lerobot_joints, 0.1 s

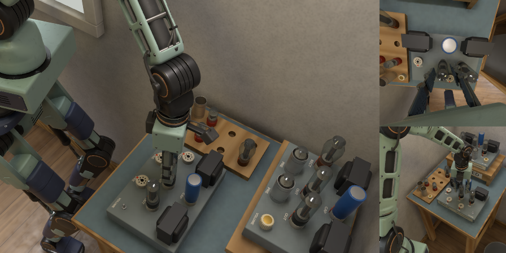R joints 0 31 -25 110 19 43 -38, 464 -164 130, 1 0 -100, 3 -100 0, 46. Torso joints 375. Base. Camera 545 -605 833, -7 63 -78, 97 21 8
{"j1.pos": 0.2, "j2.pos": 31.0, "j3.pos": -25.4, "j4.pos": 109.7, "j5.pos": 19.2, "j6.pos": 42.7, "j7.pos": -38.3, "grip.pos": 33, "t1.pos": 374.6, "forward.pos": 0.0, "left.pos": 0.0, "turn_left.pos": 0.0}

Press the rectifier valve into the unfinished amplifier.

{"j1.pos": -0.5, "j2.pos": 29.2, "j3.pos": -26.2, "j4.pos": 109.4, "j5.pos": 18.0, "j6.pos": 44.6, "j7.pos": -37.3, "grip.pos": 33, "t1.pos": 374.6, "forward.pos": -0.1, "left.pos": -0.2, "turn_left.pos": 0.0}
